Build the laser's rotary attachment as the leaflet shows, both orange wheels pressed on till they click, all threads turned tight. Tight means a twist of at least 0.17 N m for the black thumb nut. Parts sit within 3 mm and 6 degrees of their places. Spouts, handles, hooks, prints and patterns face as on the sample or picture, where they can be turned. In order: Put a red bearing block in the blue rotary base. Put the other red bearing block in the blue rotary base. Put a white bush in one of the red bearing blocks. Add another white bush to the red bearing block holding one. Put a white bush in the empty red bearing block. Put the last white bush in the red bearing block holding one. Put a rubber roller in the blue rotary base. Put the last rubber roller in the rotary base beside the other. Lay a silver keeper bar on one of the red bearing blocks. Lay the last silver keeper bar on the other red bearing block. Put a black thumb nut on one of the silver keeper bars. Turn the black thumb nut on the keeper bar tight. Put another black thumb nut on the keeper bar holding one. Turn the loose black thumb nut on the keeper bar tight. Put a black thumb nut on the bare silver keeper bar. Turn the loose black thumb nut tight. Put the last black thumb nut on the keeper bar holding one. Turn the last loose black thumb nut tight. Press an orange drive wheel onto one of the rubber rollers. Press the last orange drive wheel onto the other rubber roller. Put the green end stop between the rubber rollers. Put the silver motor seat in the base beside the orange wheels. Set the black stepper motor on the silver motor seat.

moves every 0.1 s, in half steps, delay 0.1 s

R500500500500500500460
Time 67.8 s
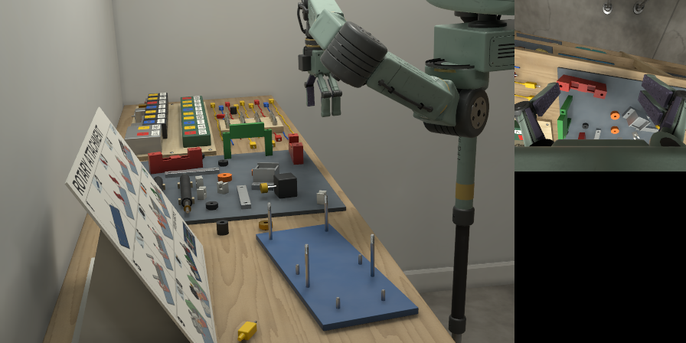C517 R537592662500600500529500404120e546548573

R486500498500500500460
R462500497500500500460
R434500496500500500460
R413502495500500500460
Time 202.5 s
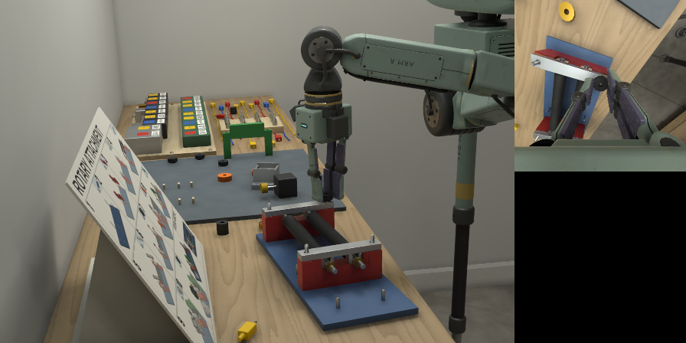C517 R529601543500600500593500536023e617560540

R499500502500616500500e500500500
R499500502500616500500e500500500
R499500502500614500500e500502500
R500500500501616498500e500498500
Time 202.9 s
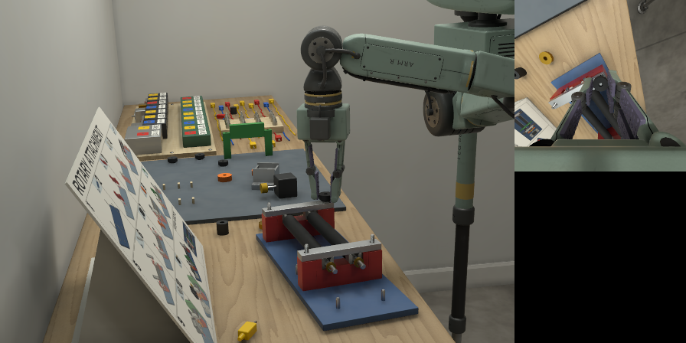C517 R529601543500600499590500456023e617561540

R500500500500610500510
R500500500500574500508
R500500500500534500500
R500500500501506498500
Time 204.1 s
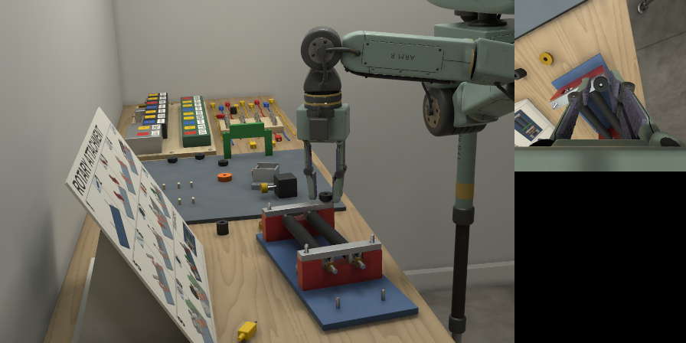C517 R529601543500600500600500494031e619552543

R500500500500384500500e502500501
R500502500500386500500e502500501
R500500500500384500500e501504498
R500500500500384500500e503500499
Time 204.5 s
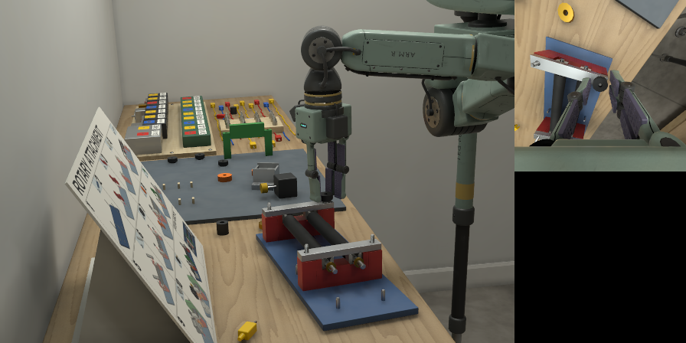C517 R529601543500600500572500570031e618552543

R500500500500384500500e501504498
R500500500500386500500e504502500
R500500500500384500500e503494503
R500500500500382500500e502498501
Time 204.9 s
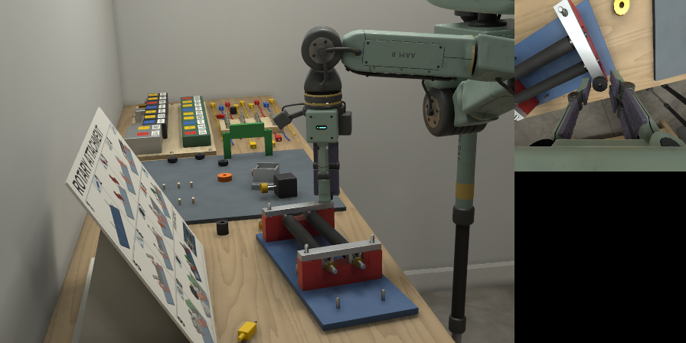C517 R529601543500600500496500600031e619552543

R500500500500386500500e500498500
R500500500500386500500e499504497
R500500500500386500500e499498502
R500500500500384500500e498504499
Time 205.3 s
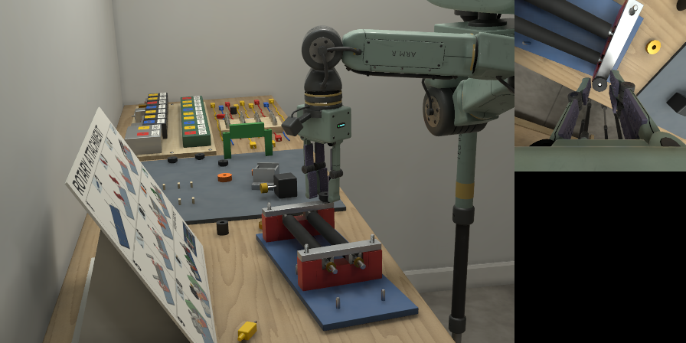C517 R529601543500600500424500565031e619552543

R500500500500382500500e499498502
R500500500500384500500e499504497
R500500500500384500500e500498500
R500500500500388500500e499504497
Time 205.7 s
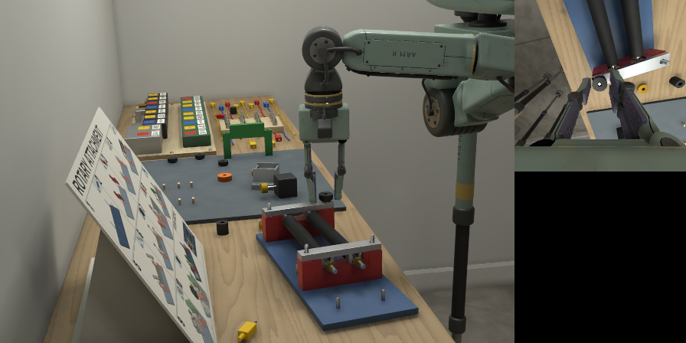C517 R529601543500600500401500487031e619552543

R500500500500384500500e497498501
R500500500500384500500e498504499
R500500500500392500488
R500500500500428500500
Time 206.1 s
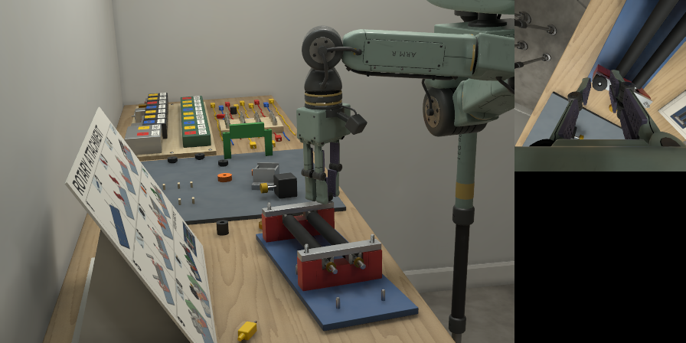C517 R529601543500600500442500419031e619552544

R500500500500466500500e499494502
R500500500500494500500
hold
R500500500500504500500
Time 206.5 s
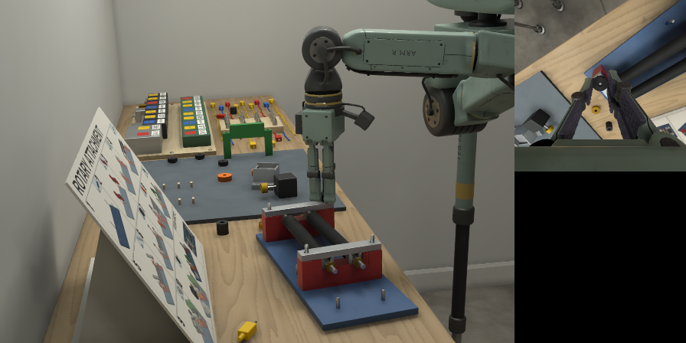C517 R529601543500600500462500408023e619551544

R500500500500502500495
hold
hold
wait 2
R500500500500546500500
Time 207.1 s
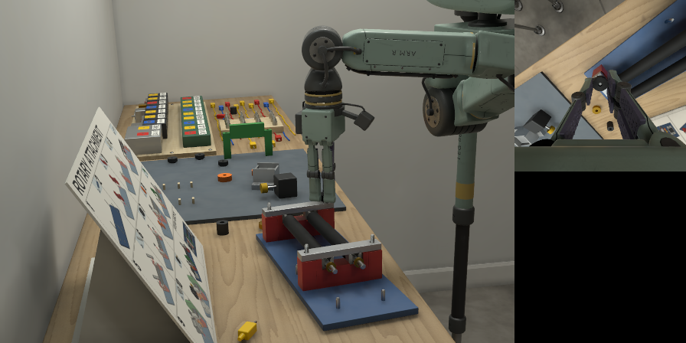C517 R529601543500600500461500408023e619551544

R500500500500592500500
R500500500500616500500
R500500500500616500500
R500500500501616498500
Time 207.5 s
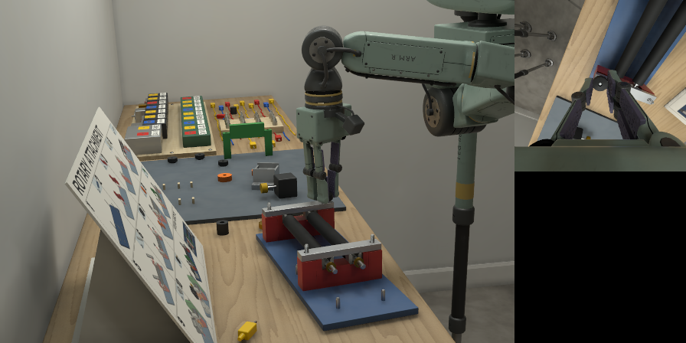C517 R529601543500600500410500457023e618557541

R500500500501616498500e492522492
R498500499500616500500e497510497
R498500499500616500500e499506497
R498500499500614500500e497496501
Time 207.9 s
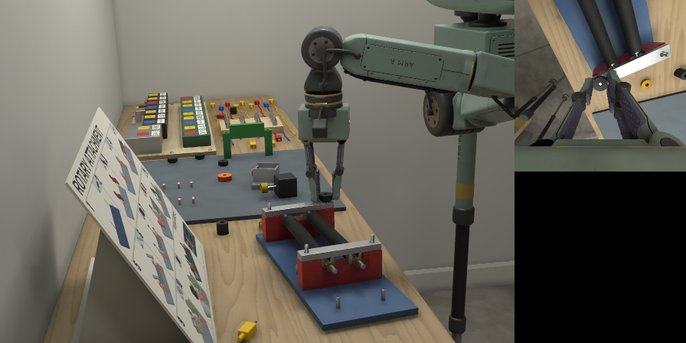C517 R529601543500600500407500537023e617561540

R498500499500616500500
R498500499500614500500e501494503
R497500501500616500500e502496501
R497500501500618500500e501492503
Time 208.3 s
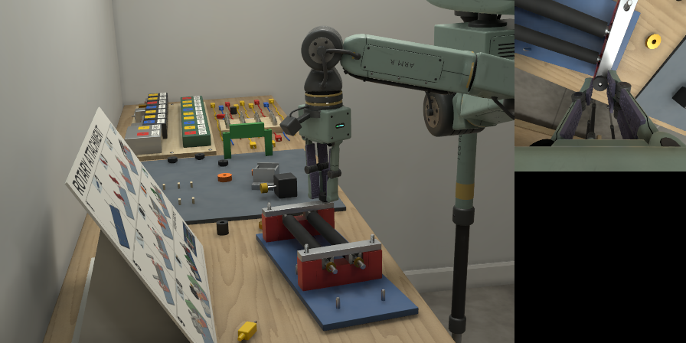C517 R529601543500600500465500594023e617560540

R497500501500618500500e500498500
R497500501500616500500
R497500501500614500500e500500500
R497502501502614501500e500500500
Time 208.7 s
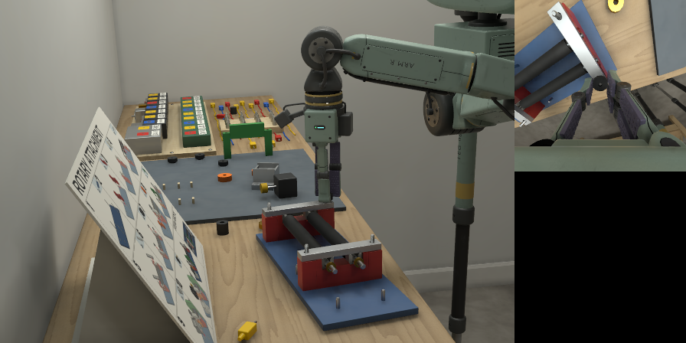C517 R529601543500600500546500589023e617561540

R497502501502616501500e504496502
R497502501500616500500e502498501
R497502501500616500500e498502499
R499502502500614500500e502498501
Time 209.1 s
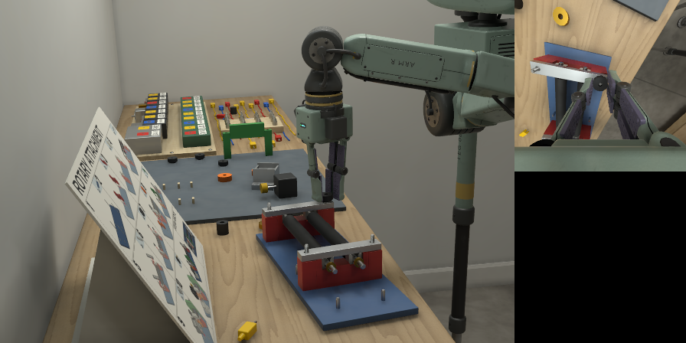C517 R529601543500600500596500526023e617561540

R499502502500616500500
R499502502500614500500e499496502
R499502502500616500500e502498501
R499502502500616500500e498502499
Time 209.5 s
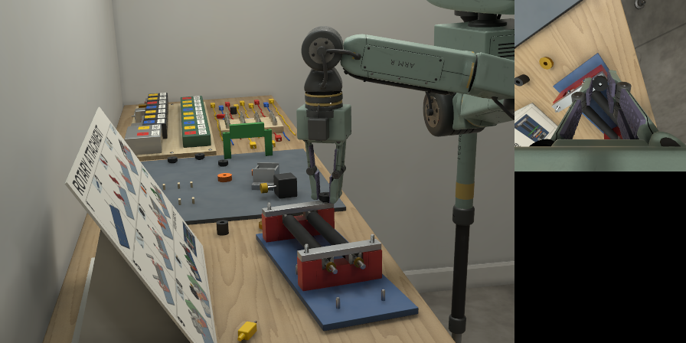C517 R529601543500600500584500446023e617560540

R499502502500608500510e497496501
R499502502500574500508
R499502502500536500500
R500500500
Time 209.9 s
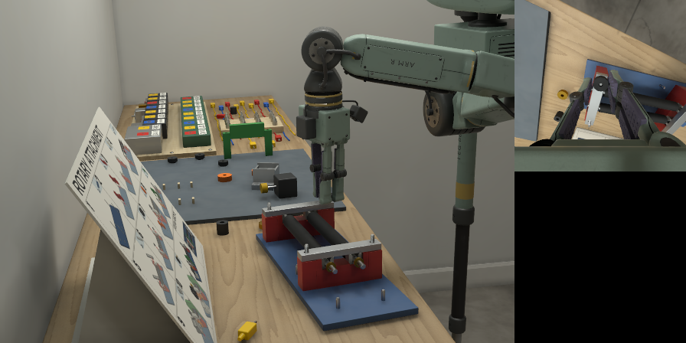C517 R529602543500600500545500410031e617561540

R500498500500490500500
R500498500500448500500
R500500500500408500500
R501500498501388498500e506458516
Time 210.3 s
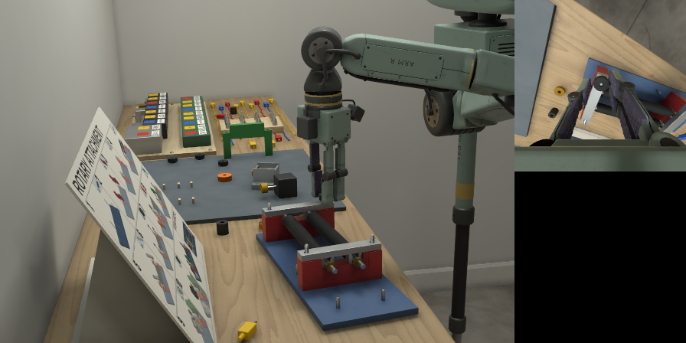C517 R529602543500600500571500430031e618558541

R500500500500384500500
R500500500500386500500e507478509
R500500500500386500500e503494503
R500500500500386500500e501504498
